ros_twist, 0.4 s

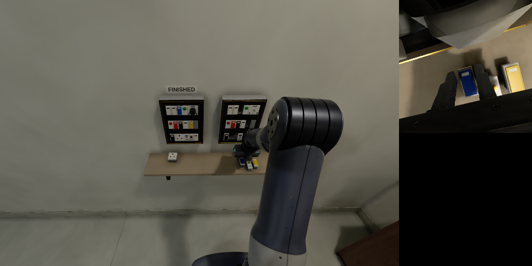R 562 -76 841, 35 0 -94, 0 -100 0, 30. Base. Camera 26 152 1459, 77 -1 -64, -2 -100 0

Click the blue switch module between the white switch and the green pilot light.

twist: {linear: {x: 0.002, y: 0.001, z: 0.001}, angular: {x: 0.00, y: 0.00, z: 0.00}}
gripper: {position: 0.013}
cmd_vel: {linear: {x: 0.000, y: 0.000}, angular: {z: 0.000}}
